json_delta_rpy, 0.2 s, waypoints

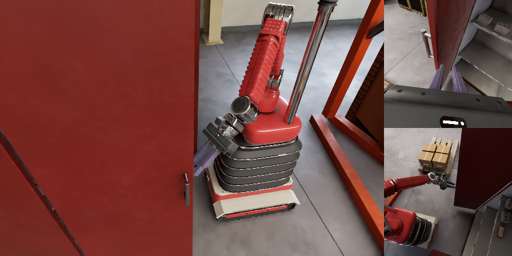R 521 518 993, 69 27 -67, 36 -93 0, 26. Camera 630 1076 1685, -13 -74 -66, -98 18 0

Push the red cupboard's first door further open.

{"arm": {"position": {"x": 33.7, "y": -1.2, "z": -0.2}, "rotation": {"roll": 0.0, "pitch": 0.0, "yaw": 2.5}}}
